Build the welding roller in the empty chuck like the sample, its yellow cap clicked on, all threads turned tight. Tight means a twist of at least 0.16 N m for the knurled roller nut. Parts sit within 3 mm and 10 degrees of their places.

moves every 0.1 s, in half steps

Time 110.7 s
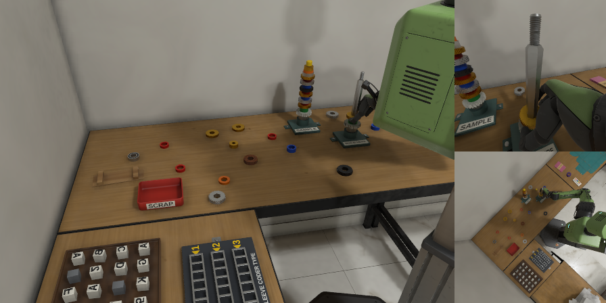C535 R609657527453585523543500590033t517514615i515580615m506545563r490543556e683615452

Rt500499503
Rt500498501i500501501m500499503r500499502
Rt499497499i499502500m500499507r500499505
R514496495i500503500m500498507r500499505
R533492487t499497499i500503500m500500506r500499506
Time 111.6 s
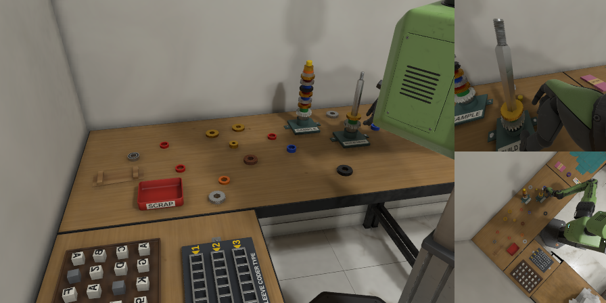C535 R620657520454587518543504590036t515512613i515581613m506544574r490541566e696595459

R509554416482488499500t501504494i501496495
R482548410485482504500t501503497i501496498
R454536422492480506500t500502500i500498500r500500499
R431524439499482508500t500501500i500498500
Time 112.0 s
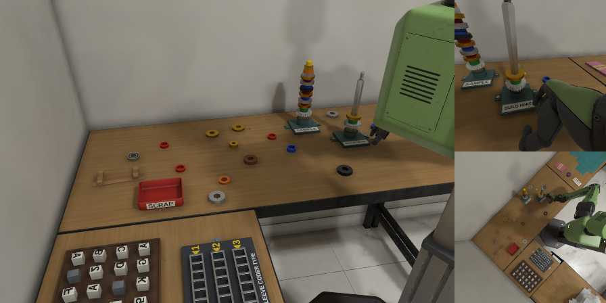C535 R617667502452587504532514594028t516517607i516576608m506544574r490541566e696603444

R415512461504482509500t500501500
R409504479508482507500
R404498500512482506500r500500501
R398494517514484505500
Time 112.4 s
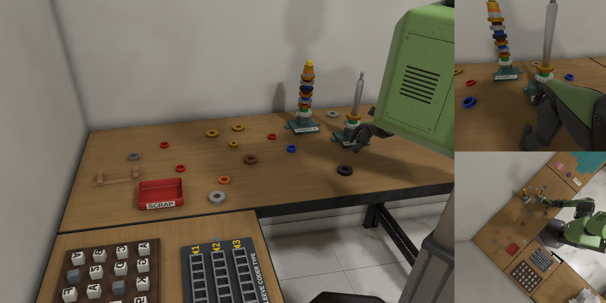C535 R600668497447585502521511597027t516518607i516575608m506544574r490541566e678623426

R396494531512486503500
R396494538511486502500
R397496543508488501500
R398498544504488499500
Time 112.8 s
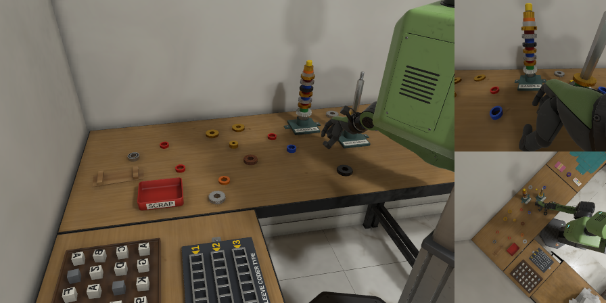C535 R576667506445583504510502600027t516518607i516575608m506544574r490541566e651637425

R398498544502488499500
R399496549499488498500
R403496554500488497500
R407494560500488497500
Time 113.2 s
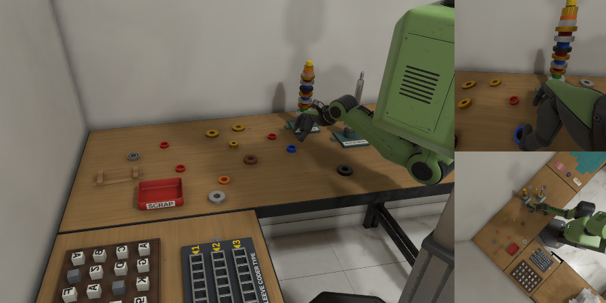C535 R554667516446584499501502600027t516518607i516575608m506544574r490541566e627640435

R420494560502490496500
R433492558503492498500
R452494546503494498500
R468494534
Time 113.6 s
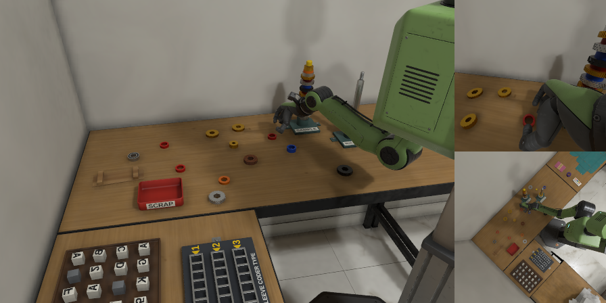C535 R539665528448586497494500600027t516518607i516575608m506544574r490541566e612638448

R484496519
R495498506500500500500
hold
hold
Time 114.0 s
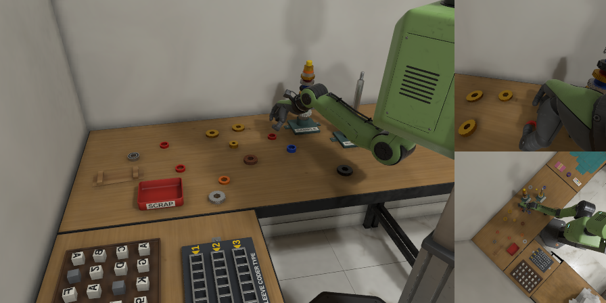C535 R537665530449586496494500600027t516518607i516575608m506544574r490541566e610637450

R500500500
hold
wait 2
R531486494502502499500
R560470487505506496500
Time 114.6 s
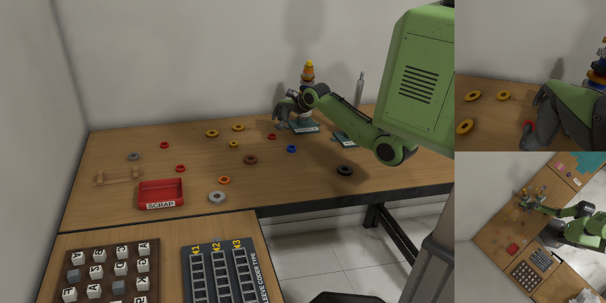C535 R541663529449586498495499600027t516518607i516575608m506544574r490541566e612637450

R583458480506508495500
R590452477505508494500
R593450474505508494500
R591452474508510494500
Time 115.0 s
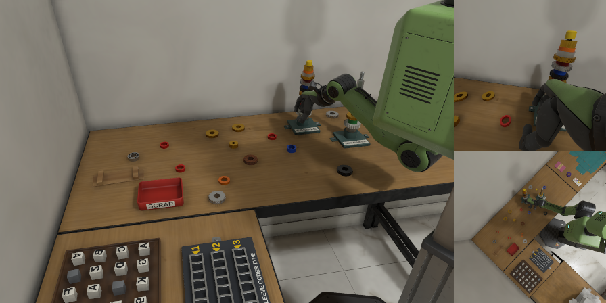C535 R560653525453588505501495600027t516518607i516575608m506544574r490541566e627639446

R583458477509508496500
R571464481508508497500
R552472486506506498500
R534480489
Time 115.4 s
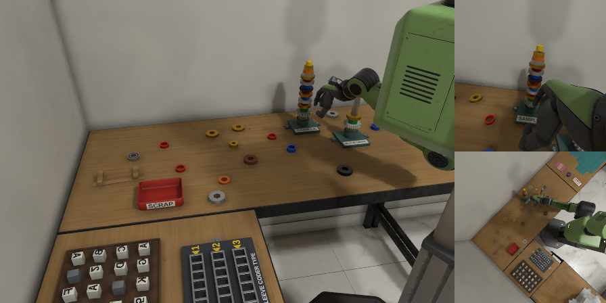C535 R574646521455588512506489599027t516518607i516575608m506544574r490541566e644637445

R518488494502502499500
hold
hold
hold
R475508506498496501500
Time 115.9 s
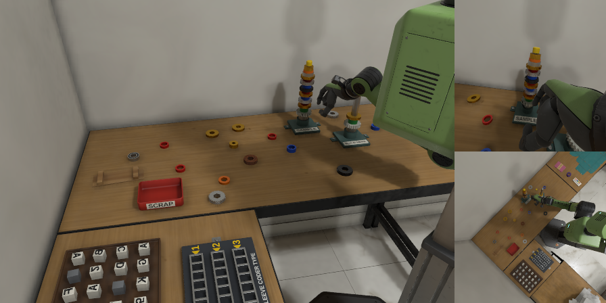C535 R576645521455589513506489599027t516518607i516575608m506544574r490541566e647637445

R452514513498492501500
R436520518497490502500
R432524519497490502500
R429532519497490502500
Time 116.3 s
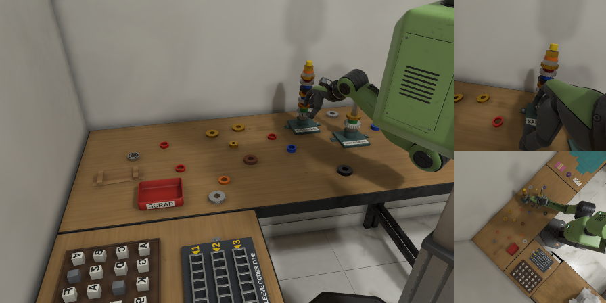C535 R565648523454588509501491600027t516518607i516575608m506544574r490541566e633639446

R429540519495490504500
R430548517495492504500
R436554518495494504500
R446556515495494504500
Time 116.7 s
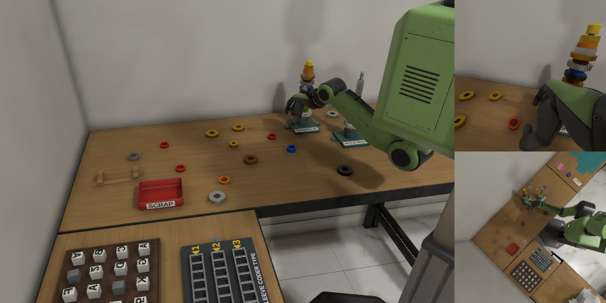C535 R549659528451587502494494600027t516518607i516575608m506544574r490541566e620639447

R456554511497496502500
R464552509497498502500
R472550509497500502500
R479546506496500501500
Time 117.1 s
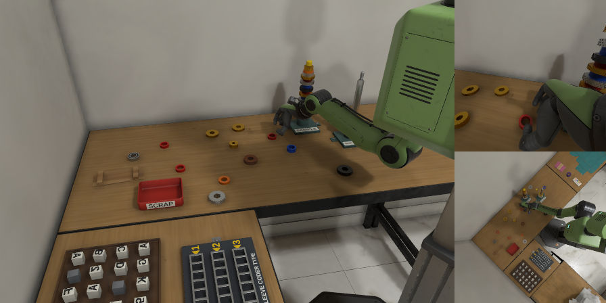C535 R541669530450587499492497600027t516518607i516575608m506544574r490541566e613638449

R485538504497500502500
R490532503497502502500
R494528502
R497522502498502501500
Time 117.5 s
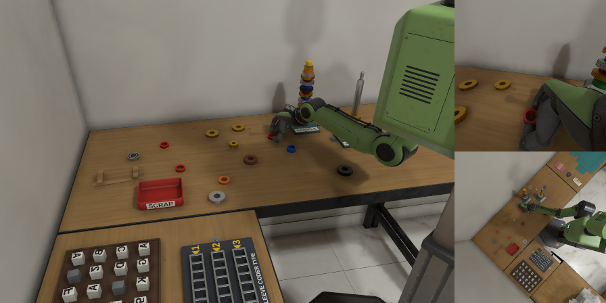C535 R538677530449586497493499600027t516518607i516575608m506544574r490541566e611637450

R498516501
hold
hold
R500504500t500504500i500496500
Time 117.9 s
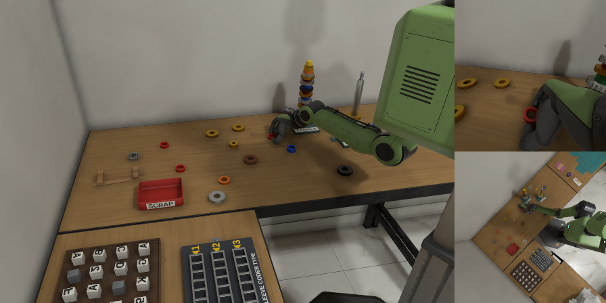C535 R538679531449586497494500600027t516518607i516575608m506544574r490541566e611637450

Rt501512500i501488500
hold
Ri501495500
Rt499497499i500498498r500500499
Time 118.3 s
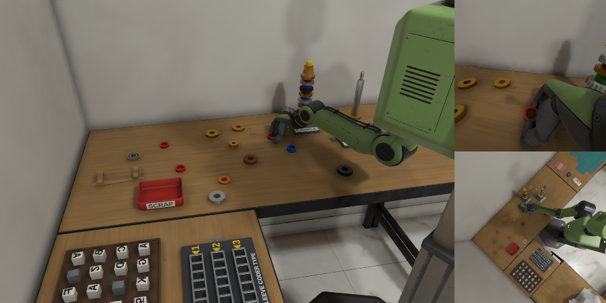C535 R538679530448586497494500600016t517525607i517568609m506544574r490541566e611637450

Rt499500498i501495497m500500498r500500497
Rt499504497i501491495m500500497
Rt499506498i501492497m500500497r500500497
Rt500509498i502490497m500500497r500500497
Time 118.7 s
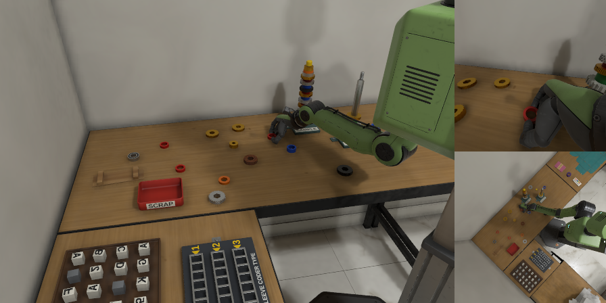C535 R538680530449586497494500600017t518524606i517567607m506544571r490541563e611637450

Rm500500497r500500497
Rm500500497r500500497
Rm500500497r500500497
hold
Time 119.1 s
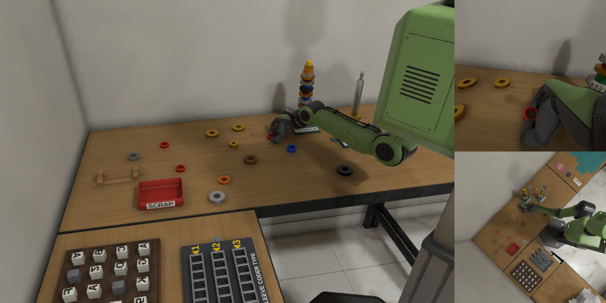C535 R538680530449586497494500600016t518524607i518567608m506544567r490541559e611637450

Rm500500497r500501497
R501496502e500494500
R500486500m500500497e500484500
R500472500t500506497i501490496m500501498r500501499e500470500
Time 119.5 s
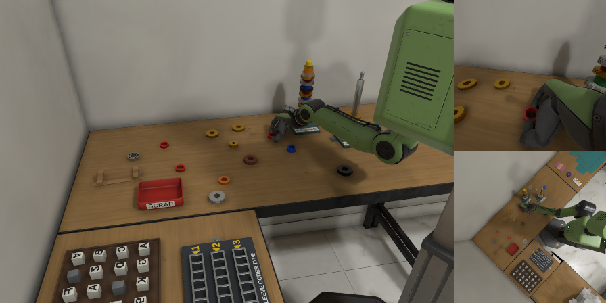C535 R538678531449586497494500600016t517524607i518567608m506544564r490542557e611636450

R500458500t500503498i501493497m500501498e500460500
R500448500t500502499i501494498r500501499e500456500
R500446500i501494498e500456500
R500448500m500500501e500456500
